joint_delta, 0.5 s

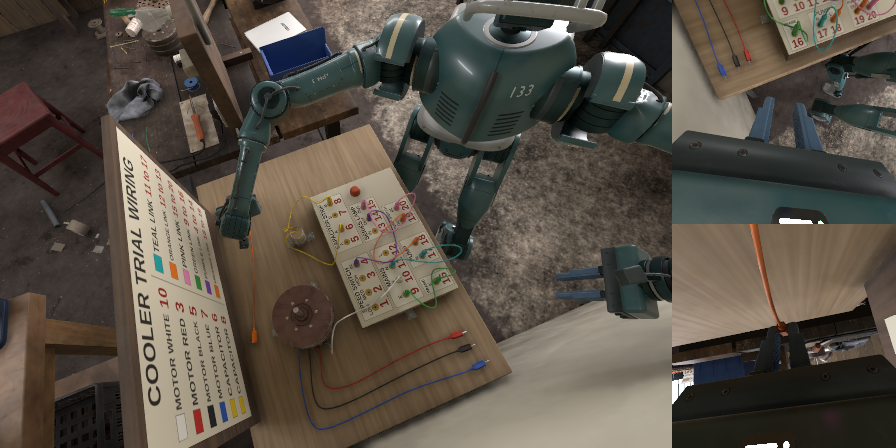R joints 90 47 -120 58 79 -106 -35, 434 -540 814, -55 -52 -66, 70 -72 -1, 12. L joints 99 75 -86 110 118 -78 -44, 420 263 980, 9 -51 -85, -98 -19 0, 25. Torso joints 306. Base. Camera 698 -46 1598, -35 -23 -91, -40 91 -8

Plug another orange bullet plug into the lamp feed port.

R682726482764533407353488 L501499501498501498500500 T498 B500500500
